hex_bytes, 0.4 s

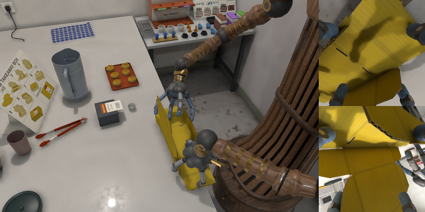R 71 997 965, -17 59 -79, 21 -76 -61, 167, tips 0 -91 179, 98 2 179, 0 96 179, -94 0 179. L 150 1039 684, -8 96 25, 25 26 -93, 152, tips 0 87 179, 86 1 179, 0 -85 179, -84 0 179. Base. Camera 1836, 0 69 72, 100 0 0

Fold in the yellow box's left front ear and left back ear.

8008008008008008001E58008008008008008008008008008008008008047ED80E81B8028064858007C88008318017FF800841800843800801800800800
